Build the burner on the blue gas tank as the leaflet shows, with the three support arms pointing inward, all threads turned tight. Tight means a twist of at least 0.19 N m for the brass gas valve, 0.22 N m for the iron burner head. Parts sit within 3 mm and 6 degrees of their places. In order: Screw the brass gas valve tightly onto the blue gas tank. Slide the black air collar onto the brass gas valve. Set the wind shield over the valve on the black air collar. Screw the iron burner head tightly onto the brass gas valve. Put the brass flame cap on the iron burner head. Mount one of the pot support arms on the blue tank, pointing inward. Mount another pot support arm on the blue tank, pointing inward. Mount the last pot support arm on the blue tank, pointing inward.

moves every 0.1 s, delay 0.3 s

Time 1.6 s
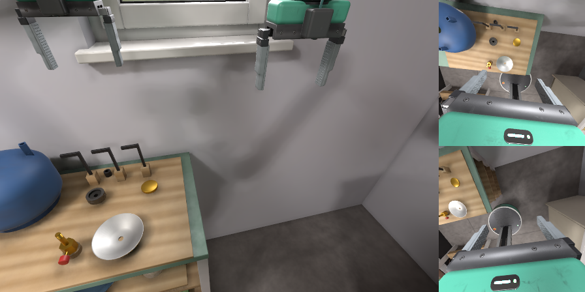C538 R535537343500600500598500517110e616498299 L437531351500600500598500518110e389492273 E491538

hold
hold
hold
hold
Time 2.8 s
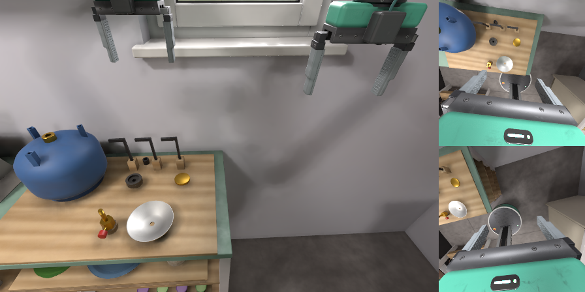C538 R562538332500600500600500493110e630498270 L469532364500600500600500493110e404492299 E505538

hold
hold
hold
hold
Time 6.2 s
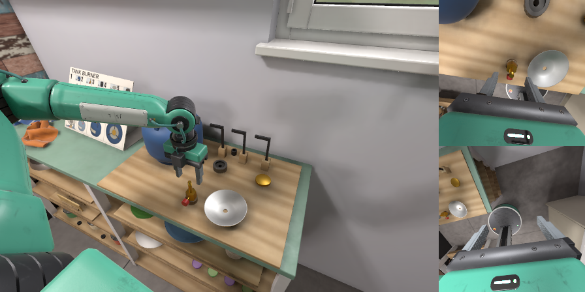C538 R599538299500600500588500453110e636498214 L478619356500600500591500459060e390544340 E529538

L500523499
L500513499500500500500
hold
hold
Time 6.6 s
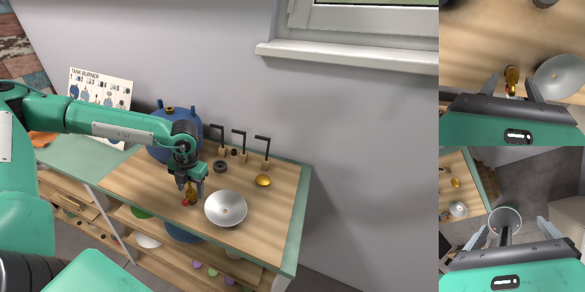C538 R599538298500600500588500453110e636498214 L478633356500600500591500459060e391550342 E529538

L500499499500500500460
L500499499500500500460
L500499499500500500460
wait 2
L500499499500500500460
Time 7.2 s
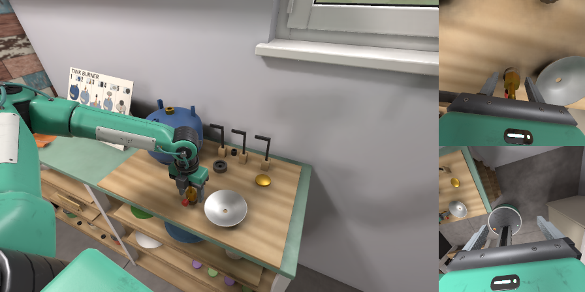C538 R599538298500600500588500453110e636498214 L478637356500600500591500459060e392551343 E529538

L500499499500500500471
hold
hold
hold
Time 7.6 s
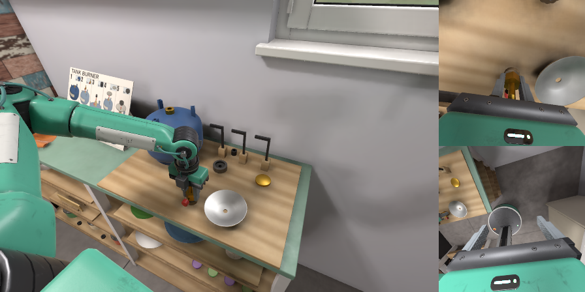C538 R599538298500600500588500453110e636498214 L478636356500600500591500459029e392551343 E529538

hold
hold
L500498498
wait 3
L500486499
L500475499500499500500
L500474500500492500500
L499480502500485500500
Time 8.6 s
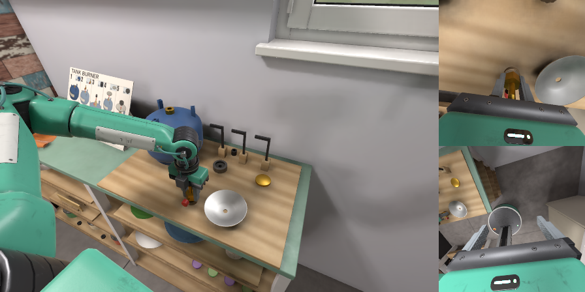C538 R599538298500600500588500453110e636498214 L478636355500600499591500459029e392551342 E529538

L499482505501482500500
L498484506500481500500e499494498
L498484507500481500500e499492498
L497484508500481500500
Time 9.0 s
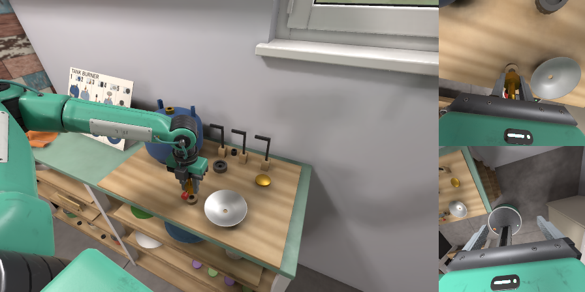C538 R599538298500600500588500453110e636498214 L478627356500600500595500469029e389549341 E529538

L497485509500481500500
L497486509500481500500
L497486510500481501500
L497486510500481501500
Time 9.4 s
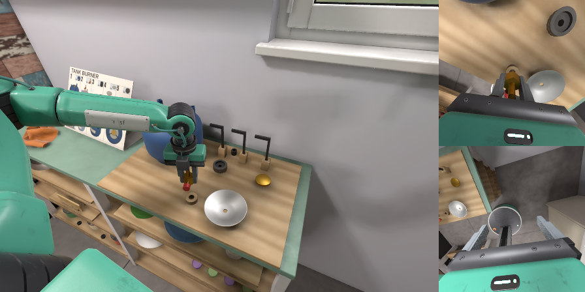C538 R599538298500600500588500453110e636498214 L477620359500600500600500497029e388546339 E529538

L497487510501481500500
L496487511501480500500
L496487511500481500500
L496487511500481500500e502494500
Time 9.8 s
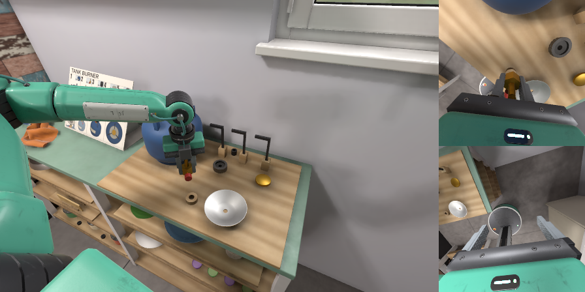C538 R599538298500600500588500453110e636498214 L476615364500600499597500526029e388545339 E529538

L497487511500481500500e502493500
L497487511500481500500e503495501
L496488511500481500500e503495501
L496488512501481500500e503495501
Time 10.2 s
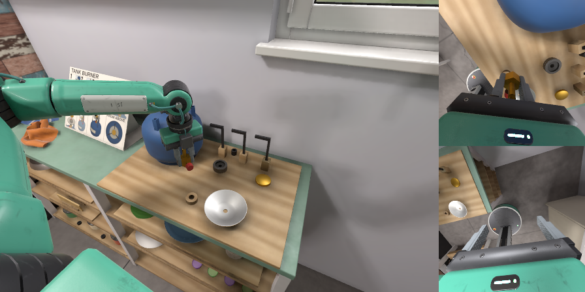C538 R599538298500600500588500453110e636498214 L474610369500600500585500553029e387544338 E529538

L496488512501481500500
L496488512500481500500
L496488512500480500500
L497488512500480500500
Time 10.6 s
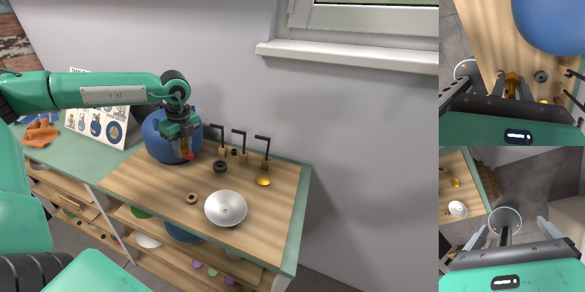C538 R599538298500600500588500453110e636498214 L472605375500600500564500577029e387542338 E529538

L496488512500481500500
L496489511501481500500
L496489512501481500500
L496489512500481501500
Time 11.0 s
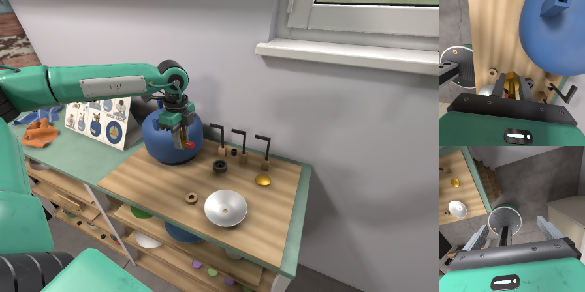C538 R599538298500600500588500453110e636498214 L471601380500600500541500591029e388541338 E529538

L496488512500481500500e506491502
L496489512500481500500e506492502
L496489513501480500500
L496489513501480500500
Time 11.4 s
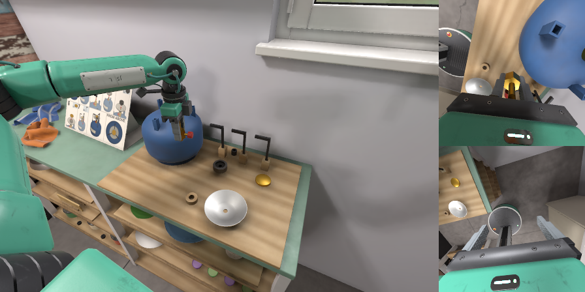C538 R599538298500600500588500453110e636498214 L469597386500600500514500599029e389540338 E529538

L496488513500481500500
L496489512500481500500
L496490512500481500500
L496490512500481500500
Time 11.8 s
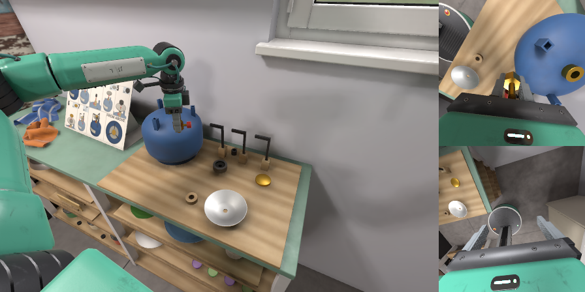C538 R599538298500600500588500453110e636498214 L467593392500600500484500599029e390538339 E529538

L496490512501481500500
L496490513501481501500e508492503
L496490513500481501500e510491504
L496489513500481500500e509493504
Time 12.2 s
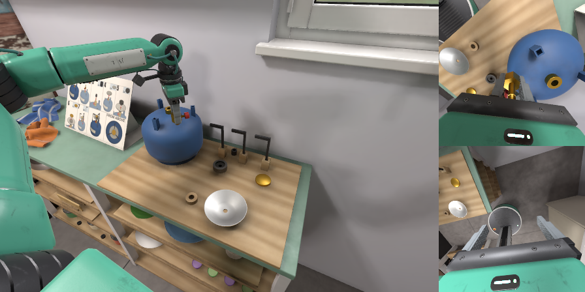C538 R599538298500600500588500453110e636498214 L465589398500600499457501590029e392536340 E529538

L496490513501481500500
L495490513501481500500
L495491513500481500500
L496491512500481500500
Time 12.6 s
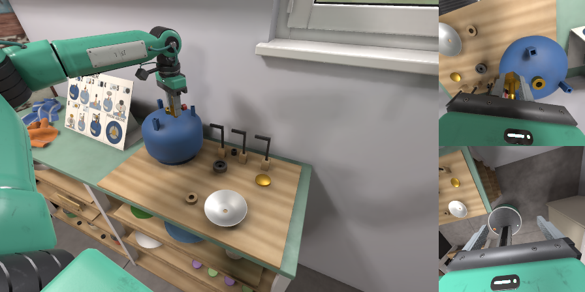C538 R599538298500600500588500453110e636498214 L463585404500600500433500574029e395534341 E529538

L496491512500482500500
L496491511501483500500
L498494506501490500500
hold
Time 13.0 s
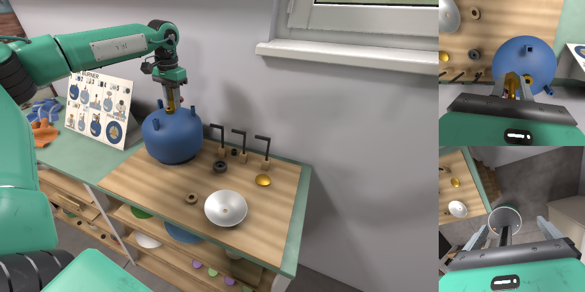C538 R599538298500600500588500453110e636498214 L461582410500600500415500552029e398532342 E529538

L500498499
L500498499500500500500
hold
hold
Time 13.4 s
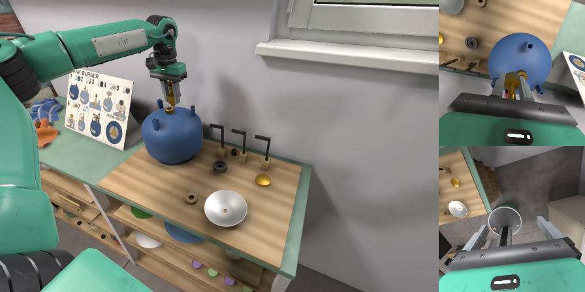C538 R599538298500600500588500453110e636498214 L460580414500600500407500538029e399531343 E529538

hold
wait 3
L492503507
L485508514
L485508514
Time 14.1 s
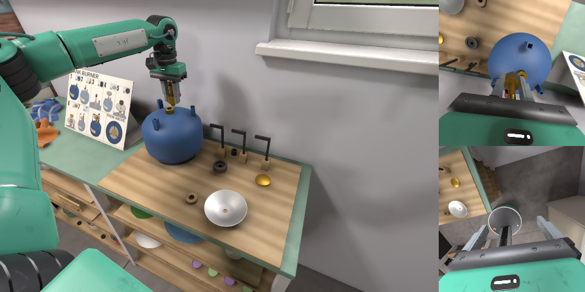C538 R599538298500600500588500453110e636498214 L460580414500600500407500538029e400531343 E529538

L491505509500499501500e506499503
L496504503
L500503500
L500504498
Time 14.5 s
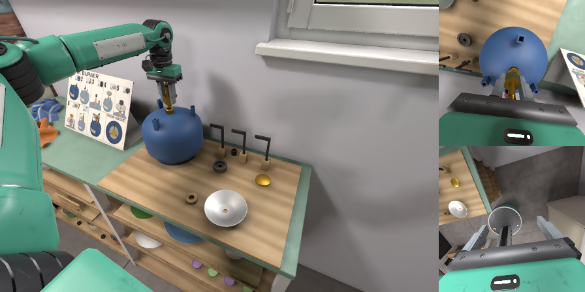C538 R599538298500600500588500453110e636498213 L454584420500600499407500537029e400533343 E529538

L500504498
L500505499
L500505499
L500503498
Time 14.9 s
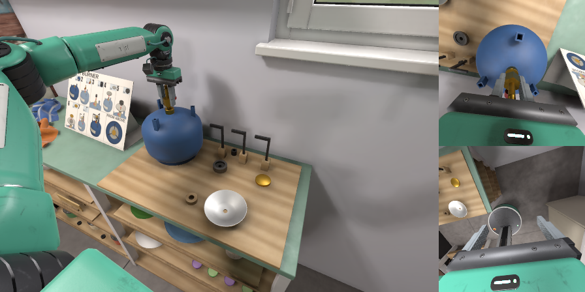C538 R599538298500600500588500453110e636498214 L454586420499600500407500537029e400533344 E529538

hold
hold
L500500498500517500500
L500500498500534500500
L500500498500540500500
